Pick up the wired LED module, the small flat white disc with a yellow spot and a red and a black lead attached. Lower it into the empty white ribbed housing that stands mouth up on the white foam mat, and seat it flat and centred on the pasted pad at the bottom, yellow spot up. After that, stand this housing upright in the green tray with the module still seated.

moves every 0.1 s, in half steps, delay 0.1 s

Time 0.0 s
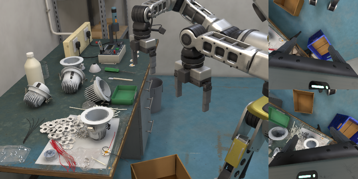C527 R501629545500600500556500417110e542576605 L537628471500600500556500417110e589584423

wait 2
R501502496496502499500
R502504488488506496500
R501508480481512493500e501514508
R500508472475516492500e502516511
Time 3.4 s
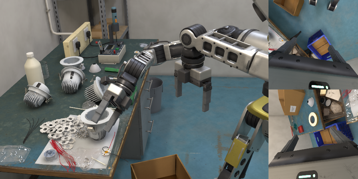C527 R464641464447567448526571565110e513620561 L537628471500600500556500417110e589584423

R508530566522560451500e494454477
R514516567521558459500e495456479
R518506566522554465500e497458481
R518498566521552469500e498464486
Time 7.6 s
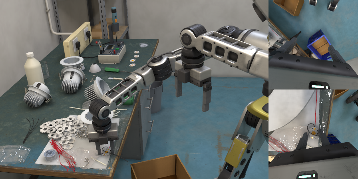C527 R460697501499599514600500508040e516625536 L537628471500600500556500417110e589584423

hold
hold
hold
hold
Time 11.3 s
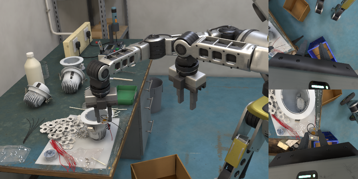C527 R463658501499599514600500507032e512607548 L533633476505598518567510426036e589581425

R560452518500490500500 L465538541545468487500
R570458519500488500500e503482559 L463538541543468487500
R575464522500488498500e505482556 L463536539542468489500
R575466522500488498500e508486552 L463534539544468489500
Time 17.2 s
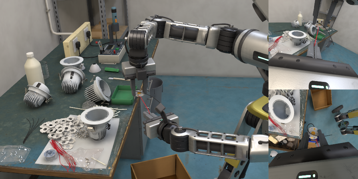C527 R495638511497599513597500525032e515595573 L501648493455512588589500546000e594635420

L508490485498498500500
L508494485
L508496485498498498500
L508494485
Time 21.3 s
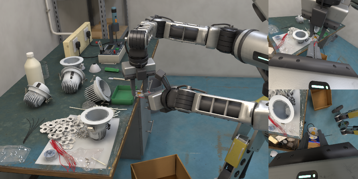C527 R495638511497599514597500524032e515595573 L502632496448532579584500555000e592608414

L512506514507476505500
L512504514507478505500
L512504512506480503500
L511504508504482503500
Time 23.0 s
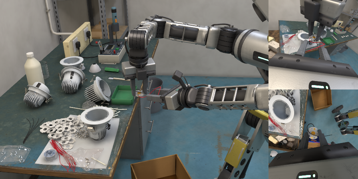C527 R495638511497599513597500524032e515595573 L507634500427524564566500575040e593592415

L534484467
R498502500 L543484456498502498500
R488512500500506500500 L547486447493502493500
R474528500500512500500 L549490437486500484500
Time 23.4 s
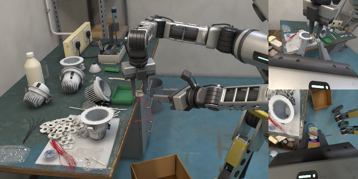C527 R495639511497599513597500524032e515596572 L515630491428526564566500575040e602587407

R457544501500520500500 L548494429481500479500
R447556502500526502500 L549496425479500476500
R441562505500528502500 L546498426479500476500
R436562508500530502500 L541498434481500479500
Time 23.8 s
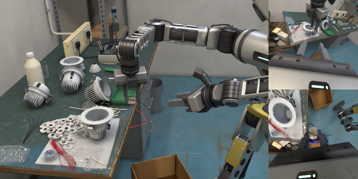C527 R485649511499599514600500508032e513600569 L526629476433545559566500575040e617572404

R437554512500530500500 L530500450486500484500
R438546518500526502500 L520500467492500489500
R439536525500520502500 L511500483495500493500
R440526531500514502500
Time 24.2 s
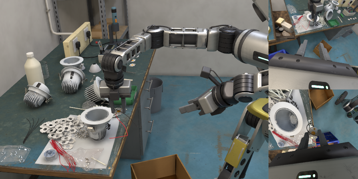C527 R472660515502599514599500487031e512605565 L532629466438557555566500575040e623567404

R444518536500510502500
R443514539500508500500
R442510543500510500500e497500479
R445508542500510502500
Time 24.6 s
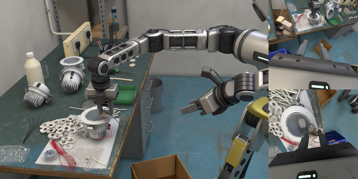C527 R459664523504599514598499479031e512606561 L532629466439557554566500575040e623567404

R456506533500508502500
R470506524
R484502512
R495500503 L500500500
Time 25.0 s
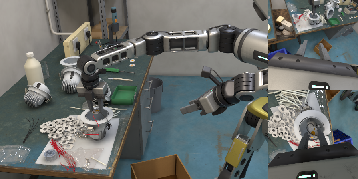C527 R451666529504599513597500474031e511607557 L532629466439557554566500575040e623567404

hold
R500500500500502500500
hold
R500500500
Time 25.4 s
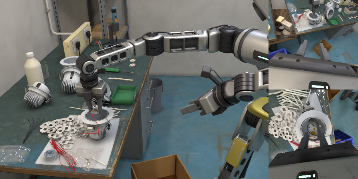C527 R450666530504599513596500473031e511607557 L532629466439557554566500575040e623567404

R500502500500502500500
R498510500500510500500
R498520500498520502500
R498528500495528503500
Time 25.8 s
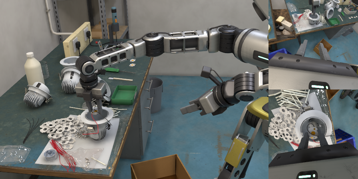C527 R450668530504599512594500466031e511608556 L532629466439557554566500575040e623567404

R498530502495532503500
R498530502496534501500
R498532500496534501500
R498534502496530501500
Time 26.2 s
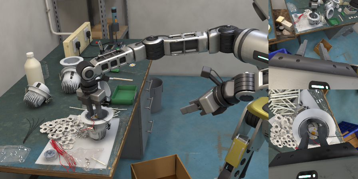C527 R449674530505600508584500446032e512611556 L532629466439557554566500575040e623567404

R498534502497524504500
R500536500498516502500
R500536500498510502500
R500528500
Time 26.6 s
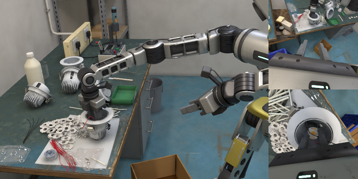C527 R449683530505600505574500432032e512616555 L532629466439557554566500575040e623567404

R500520500
R500518500
R500516500
R500508500
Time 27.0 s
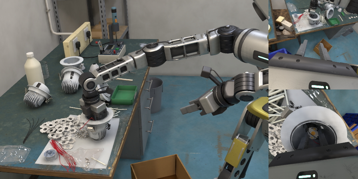C527 R449686530505600505573500432031e512618554 L532629466439557554566500575040e623567404

hold
hold
R500502500500500500510
R500498500500500500504
R500496500
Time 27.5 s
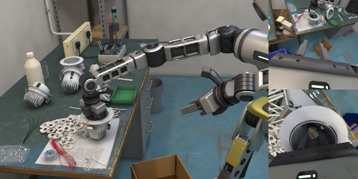C527 R449687530504600505573500432035e512618554 L532629466439557554566500575040e623567404

hold
hold
hold
hold
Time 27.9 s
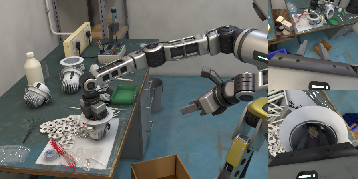C527 R449687530505600505573500432034e512618554 L532629466439557554566500575040e623567404

R500498500500500500493
hold
R500494500
R500492502
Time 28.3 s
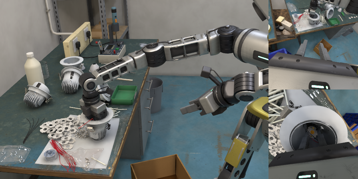C527 R449686530504600505573500432027e512618554 L532629466439557554566500575040e623567404

R501490504
R501490504
R500492502
R500498500500500500503
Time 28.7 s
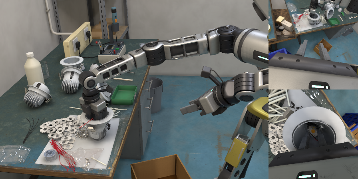C527 R449684531504600505573500432027e512617556 L532629466439557554566500575040e623567404

hold
hold
hold
hold
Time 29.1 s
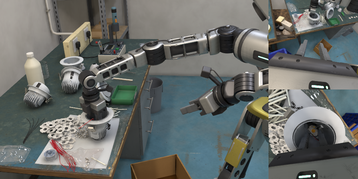C527 R449684531504600505573500432030e512617556 L532629466439557554566500575040e623567404

R500500500500500498489
hold
hold
hold
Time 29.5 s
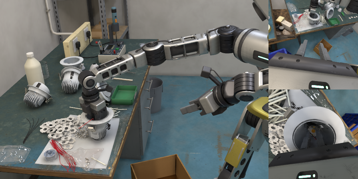C527 R449684531505600505573499432019e512617555 L532629466439557554566500575040e623567404

hold
R502502502500504500500
R504508503500506500500
R505510505500508500500
R506510503500508500500
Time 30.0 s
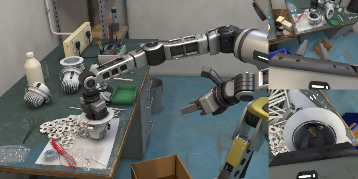C527 R450685531505600505571500429019e512618556 L532629466439557554566500575040e623567404

R502508502
R500508502500502500500
R498510500
R498508500
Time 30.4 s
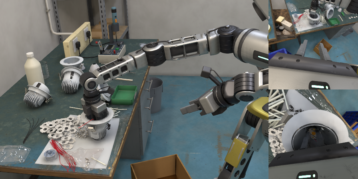C527 R450687532506600505569500427019e512618557 L532629466439557554566500575040e623567404

R498506500
hold
hold
hold
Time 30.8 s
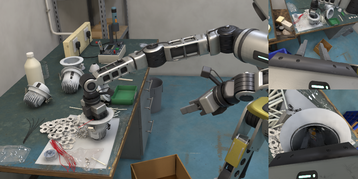C527 R450688531506600505569500428019e513619555 L532629466439557554566500575040e623567404

R498502500
R498504500
R498508498
R498508498
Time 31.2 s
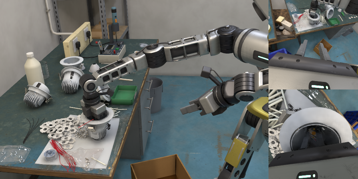C527 R450689531506600505569500428019e513619554 L532629466439557554566500575040e623567404

R500506500
R500504500
hold
hold
R500500500
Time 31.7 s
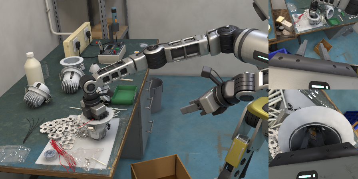C527 R449689531505600505569500427019e513620553 L532629466439557554566500575040e623567404

R500496500
R500494500
R500494500
R500494500
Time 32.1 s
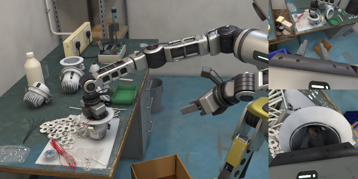C527 R449688531505600505569500428019e513619554 L532629466439557554566500575040e623567404

R500494500
R500490500
R500484500
R500478500e500480514
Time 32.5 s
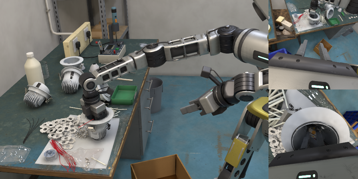C527 R449686531505600505569500428019e512618555 L532629466439557554566500575040e623567404

R500474500
R500482500
hold
hold
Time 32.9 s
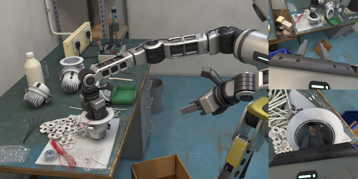C527 R449682531505600505569500428019e512615557 L532629466439557554566500575040e623567404

R500488500
R500470500
R500450500
R500438500
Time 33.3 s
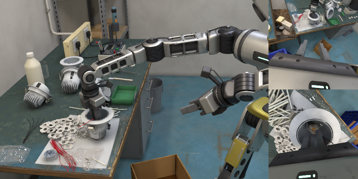C527 R449678531505600505569500427019e512614557 L532629466439557554566500575040e623567404

R500434500
R502440500
R500454502
R500470500
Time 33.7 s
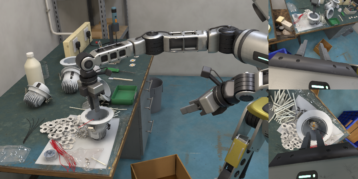C527 R450664531505600504569500427019e512608560 L532629466439557554566500575040e623567404

R500484498
hold
hold
R500502500
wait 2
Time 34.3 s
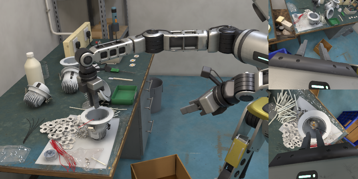C527 R450661531505600505569500428019e512606560 L532629466439557554566500575040e623567404

R510496500508492503540
R520492499515482505540
R533486499523472506540
R541484498529464509540e503482529
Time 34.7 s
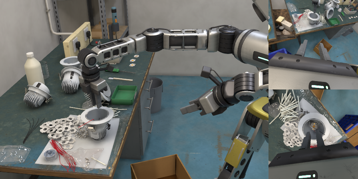C527 R454660531501599516577509437019e512605564 L532629466439557554566500575040e623567404

R543490499533458509540e504480523
R541498498535456510540
R537504498537456508540
R535506497537456510540
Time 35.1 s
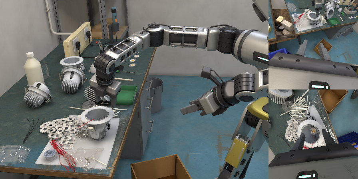C527 R462659531487592536590526466074e513602568 L532629466439557554566500575040e623567404

R533508497537456510530
R533508497535456508500
R533508495535456508500
R531508495537456510500
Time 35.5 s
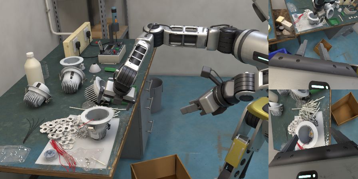C527 R470660530462576553592538512110e513602567 L532629466439557554566500575040e623567404

R530508493537456510500e498496488
R528510492537456510500e497494481
R521516493535456510500
R513524494535456508500
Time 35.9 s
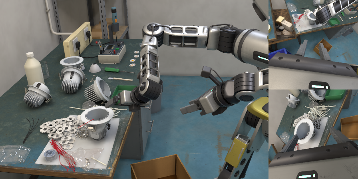C527 R476663528438556554578536552110e512601564 L532629466439557554566500575040e623567404

R501534496537456508500
R492538497537456510500
R490542496535456510500
R489546494535456510500e499534492 Le502500500
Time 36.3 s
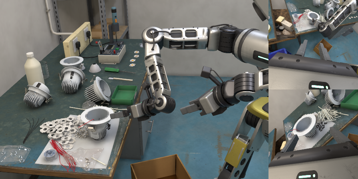C527 R475671527418537543552521583110e512605560 L532629466439557554566500575040e623567404

R489544494533458509500e501544504
R490540496531462509500e504546515
R492530497523470506500e505536519
R496520497515480505500e504524515
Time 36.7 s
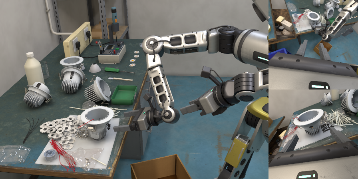C527 R473679526407525526528504596110e512613561 L532629466439557554566500575040e623567404

R498508498e503514509
R500502500502498500500
hold
hold
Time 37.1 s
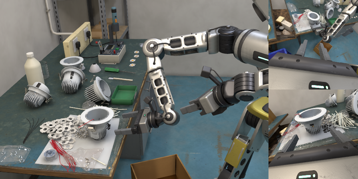C527 R473681526405523521522500598110e513616563 L532629466439557554566500575040e623567404

R484504501500502500500e503510509
R465508504500504500500e504516513
R445514512e506518523
R435516514e509524530
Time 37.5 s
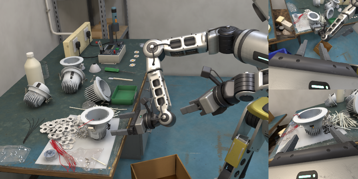C527 R465682527405523523524500597110e513619566 L532629466439557554566500575040e623567404

R435516516e508522524
R439514515
R447510512
R460510510
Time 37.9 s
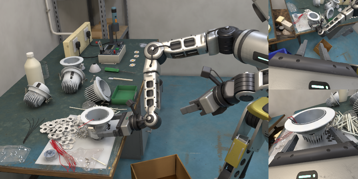C527 R453685530405522523524500597110e515622568 L532629466439557554566500575040e623567404

R468508507
R473506506
R483504503
hold
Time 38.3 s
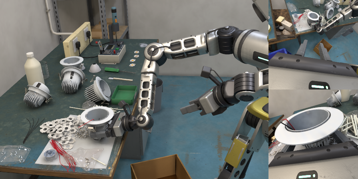C527 R446687532405522523524500597110e515623567 L532629466439557554566500575040e623567404

hold
hold
R500500500500500500460
R500500500500500500460
R500500500500500500460
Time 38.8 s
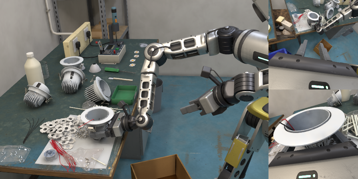C527 R446687532405523523523500597092e515623567 L532629466439557554566500575040e623567404

R500500500500500500490
R500500500500500500490
R500500500498500500490
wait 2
R500500500500500500500
hold
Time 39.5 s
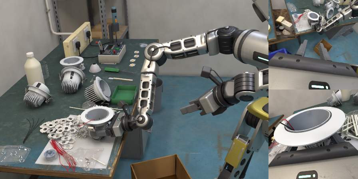C527 R446687532405523523523500597091e515623567 L532629466439557554566500575040e623567404

hold
R500478500
R500454500
R500432502
R502424502
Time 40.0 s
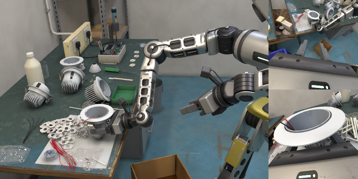C527 R446683532405523523523500597091e514621570 L532629466439557554566500575040e623567404

R504426511
R511438522e508464538
R520452540
R529466557
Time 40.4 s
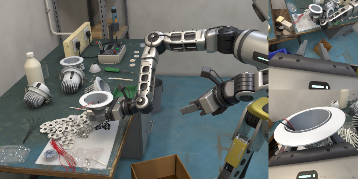C527 R448666535405523523523500597091e517611581 L532629466439557554566500575040e623567404

R540482577e543500586
R546492590500498502500
R547496597
R545498596
